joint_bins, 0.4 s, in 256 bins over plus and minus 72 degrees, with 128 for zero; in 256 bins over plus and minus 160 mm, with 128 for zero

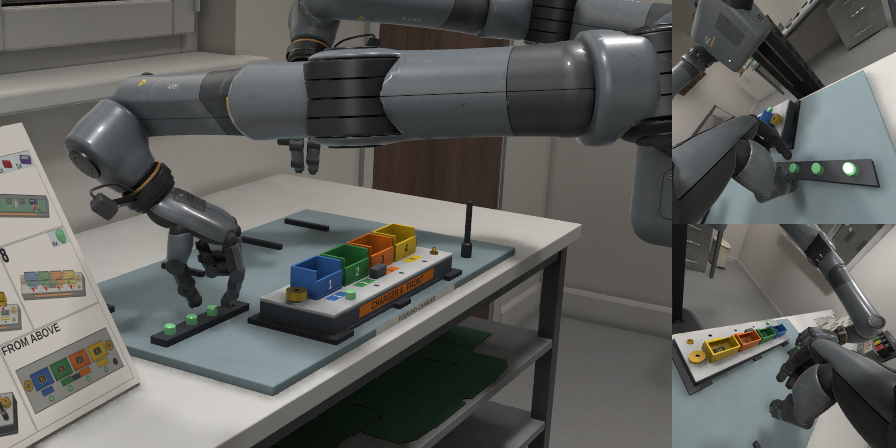R joints 84 42 -67 68 125 -80 -69, 620 -51 158, 1 1 -100, -35 94 1, 26, tips 17 26 123, 25 68 125, 6 68 124, -13 40 67. L joints 75 49 -77 55 131 -101 -130, 586 241 46, 1 -18 -98, 84 53 -9, 11, tips 17 -27 124, 25 -65 125, 6 -44 75, -13 -40 66. Torso joints 525. Base. Camera -139 1297 476, 45 -85 -26, -88 -48 4

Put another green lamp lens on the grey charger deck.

128 128 128 128 128 128 128 69 128 128 128 128 128 128 128 128 128 128 128 128 127 127 128 127 127 128 127 0 128 122 128 128 132 128 128 128 128 128 128 128 128 128 128 128
